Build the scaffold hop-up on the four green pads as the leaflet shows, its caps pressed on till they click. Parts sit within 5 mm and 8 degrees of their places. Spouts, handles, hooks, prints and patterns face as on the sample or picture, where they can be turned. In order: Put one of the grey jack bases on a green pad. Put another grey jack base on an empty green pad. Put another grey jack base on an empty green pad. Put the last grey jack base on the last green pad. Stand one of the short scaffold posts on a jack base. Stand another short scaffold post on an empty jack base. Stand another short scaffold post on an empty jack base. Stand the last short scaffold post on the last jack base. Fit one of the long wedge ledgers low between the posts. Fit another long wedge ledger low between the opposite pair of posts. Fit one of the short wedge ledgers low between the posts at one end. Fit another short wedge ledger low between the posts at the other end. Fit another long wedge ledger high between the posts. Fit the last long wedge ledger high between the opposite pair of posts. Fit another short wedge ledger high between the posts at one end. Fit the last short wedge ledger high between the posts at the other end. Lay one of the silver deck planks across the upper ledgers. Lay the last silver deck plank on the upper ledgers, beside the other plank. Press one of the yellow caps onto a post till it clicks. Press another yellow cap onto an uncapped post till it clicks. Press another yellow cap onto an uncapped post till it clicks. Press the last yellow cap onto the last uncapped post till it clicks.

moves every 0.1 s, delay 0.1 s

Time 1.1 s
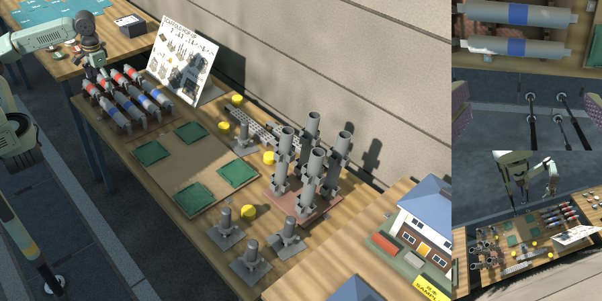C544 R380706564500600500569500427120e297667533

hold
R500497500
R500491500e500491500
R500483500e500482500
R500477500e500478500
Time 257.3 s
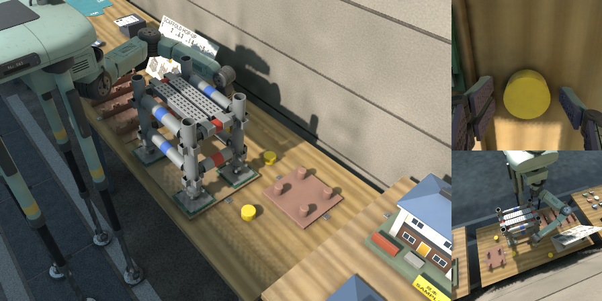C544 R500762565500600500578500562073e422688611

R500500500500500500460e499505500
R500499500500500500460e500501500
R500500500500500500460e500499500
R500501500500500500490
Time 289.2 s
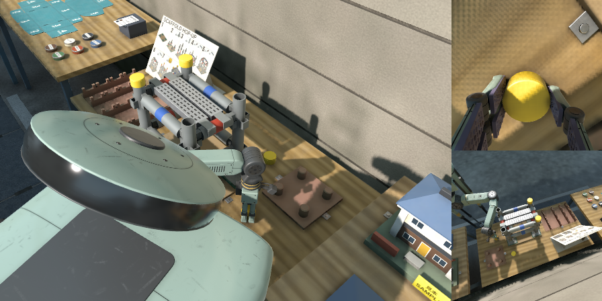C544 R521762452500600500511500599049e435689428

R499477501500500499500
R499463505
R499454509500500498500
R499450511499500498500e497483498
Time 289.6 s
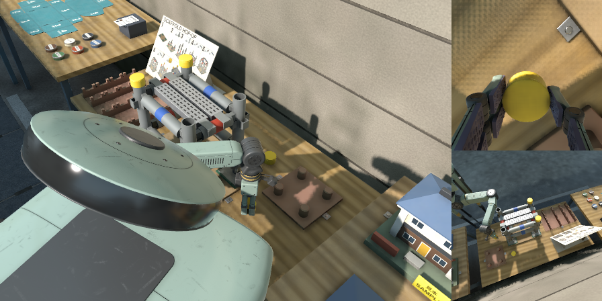C544 R521751453501600500511500599049e434684428

R498448512499500498500
R498448513499500498500
R499448513500500498500
R499448513500500498500
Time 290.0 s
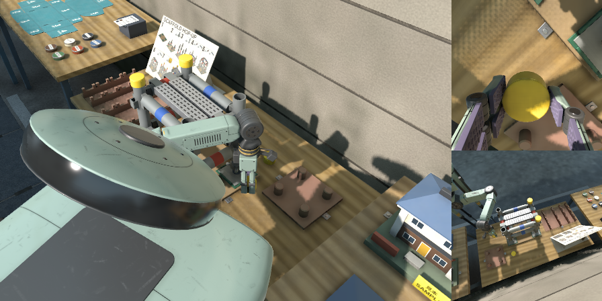C544 R520728458505600499511500599049e433675427

R499449513500500498500
R499449514
R499448515500500498500
R498448515
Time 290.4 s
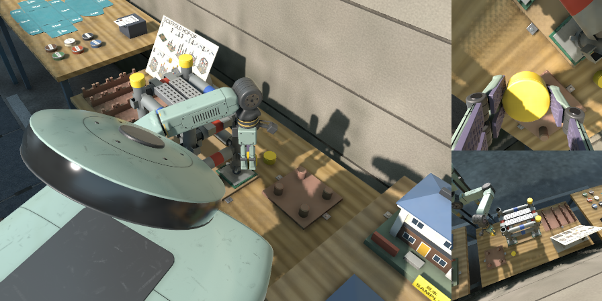C544 R520705464507600499511500599049e435665426

R498450515500500498500
R498449517
R498449519
R497452523
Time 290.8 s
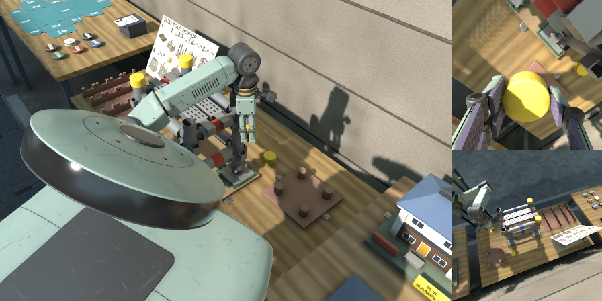C544 R519683471510600499511500599049e440655426

R496455528
R494463532
R491471536
R488483539
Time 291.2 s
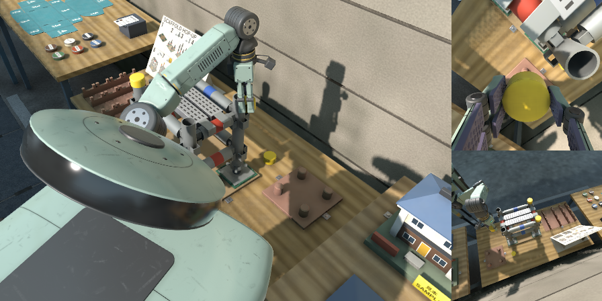C544 R517665483510599498511501599049e451646428

R487495538
R488506531
R491510522
R494508513
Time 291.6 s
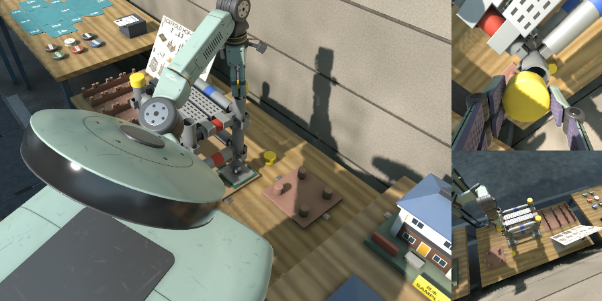C544 R511663497510599498511501599049e462644430

hold
hold
R500501500
hold
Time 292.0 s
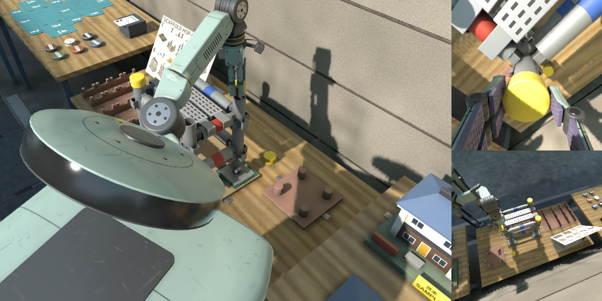C544 R511664499510600499511500599049e463645431

hold
R500505500
R501509500499500500500
R500510500
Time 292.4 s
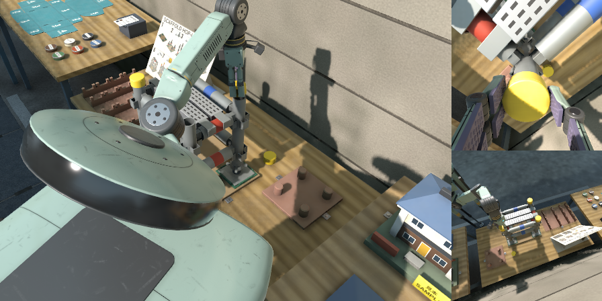C544 R511666499509600499511500599049e462645431

R501509500
R502506500
R503504500500500502500
R503505499501500505500
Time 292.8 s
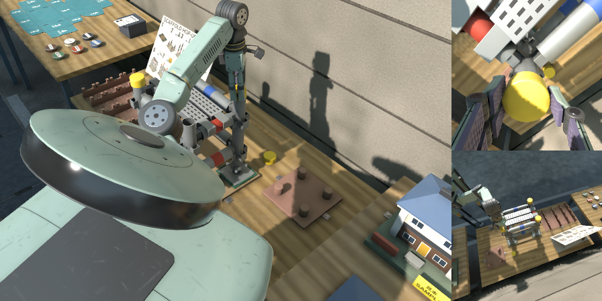C544 R511669499509600498511501599049e461647432

R502507499501500507500
R501509500501500506500
R500510500501500504500
R499510500
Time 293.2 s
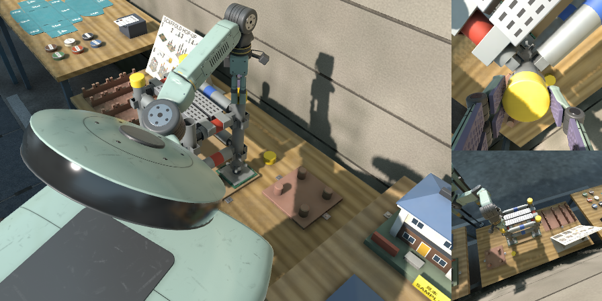C544 R512673499501600500511500599049e463647432

R499509500
R500508500
R500508500
R500509500
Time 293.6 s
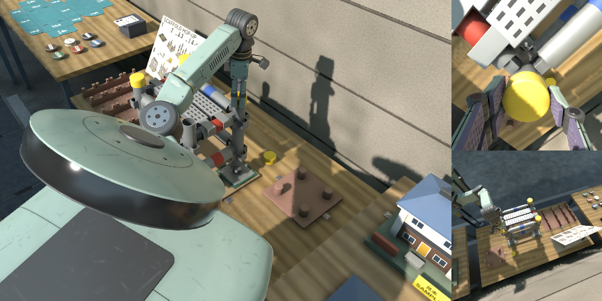C544 R512675499500600500511500599049e461648432

R499511501
R499512501
hold
hold
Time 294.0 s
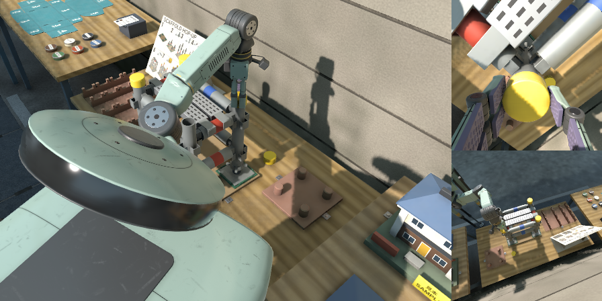C544 R512675499500600501511499599049e461649432

R500505501
R500500501
R500499501
R499498500
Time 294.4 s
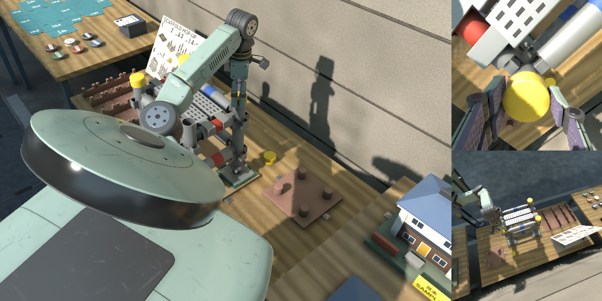C544 R512676499500600500511500599049e461648432

hold
hold
R499499500499500501521
hold
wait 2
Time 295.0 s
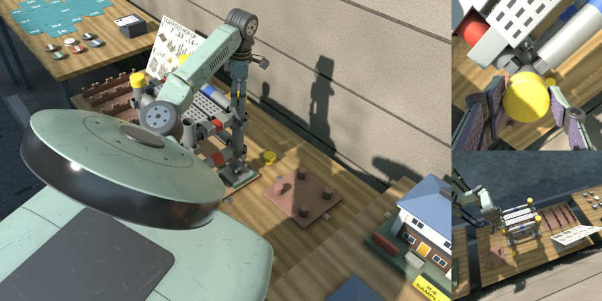C544 R512675499500600500511500599052e462648432

R501501500500500500500
hold
hold
hold
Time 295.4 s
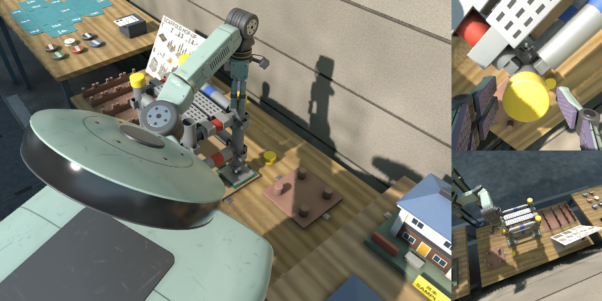C544 R512675499499600500511500599070e462648432

R500490500
R501479499
R505476498500502501500
R511482497500504502510
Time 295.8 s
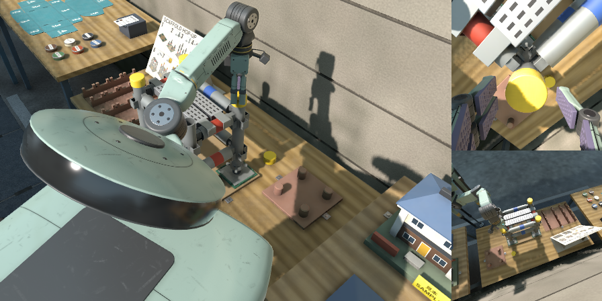C544 R512670499499600500511500599070e464646432

R521494495501506502500
R530504494501509503500
R535519496501511504500
R536532501501512505500
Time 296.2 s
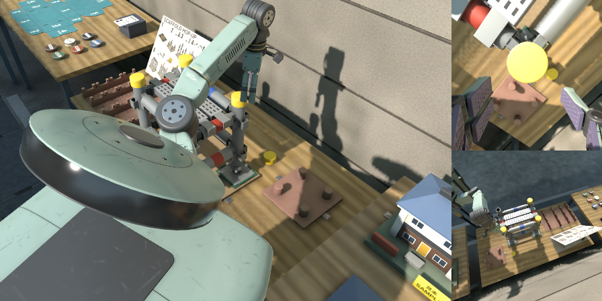C544 R522668497495600501522500598080e472644432

R533542506501513505500
R528546510502513504500
R525548513502513504500
R523548514503513504500
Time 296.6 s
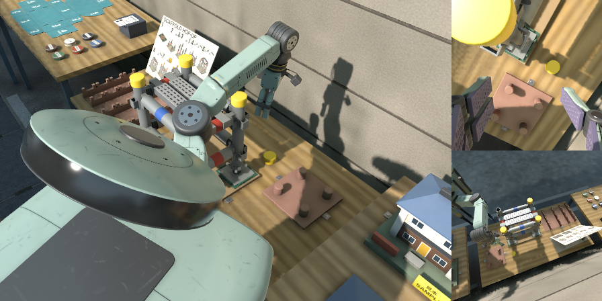C544 R535687500489599504540501591080e480651436

R521549514503514504500
R518550514503514504500
R513550513503513503500
R510552512504513503500
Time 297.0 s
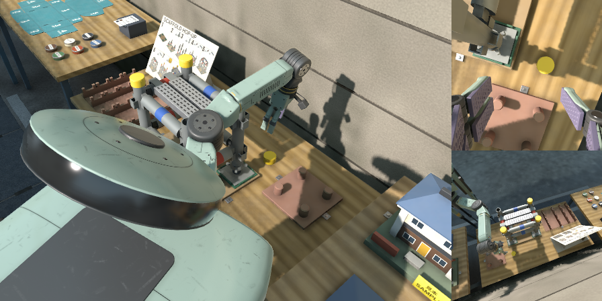C544 R545711507483598511560501580080e489663439

R507554513504513503500
R507553513504513503500
R506552512503512503500
R506548511503509502500
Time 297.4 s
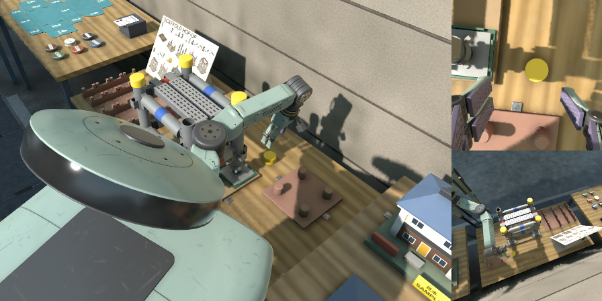C544 R547731511481596519573501569080e490671441

R504538509502506501500
R502527506501504500500
R501514503
R501503501501500500500
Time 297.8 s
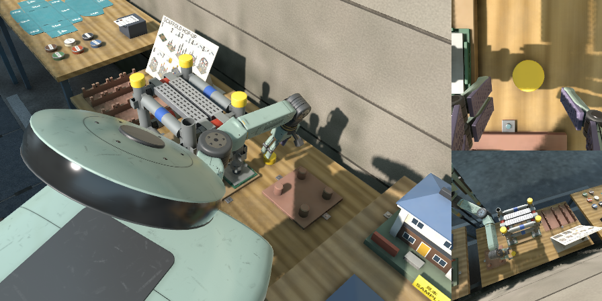C544 R549746515481596522578501562080e493680441

R500499500
hold
R499501500
R499508502
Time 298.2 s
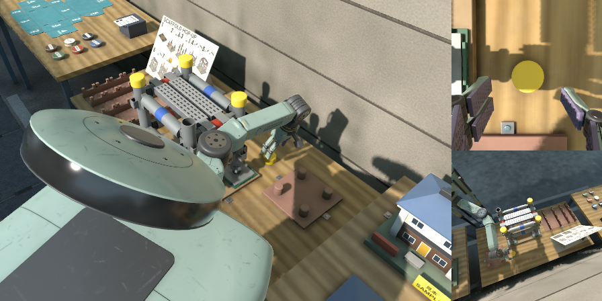C544 R549747515481595523578500562080e493680441

R498517503
R496524505
R495527506
R496523506
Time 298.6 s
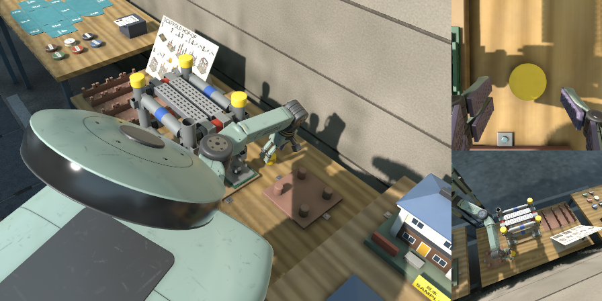C544 R548754516481596523578500562080e493684441

R497518504500500500460
R498510502500500500460
R499505501500500500460
R499502501500500500460
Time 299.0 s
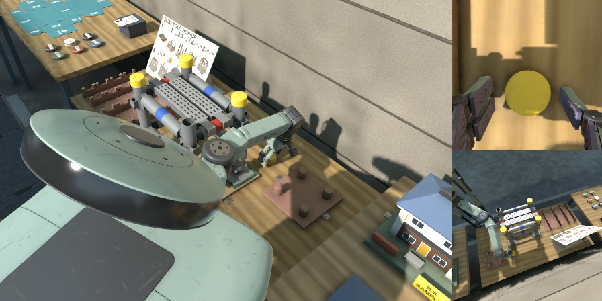C544 R546761518481596523578501563074e495688441

R500501500500500500460
R500500500500500500460
R500499500500500500460
R500500500500500500490
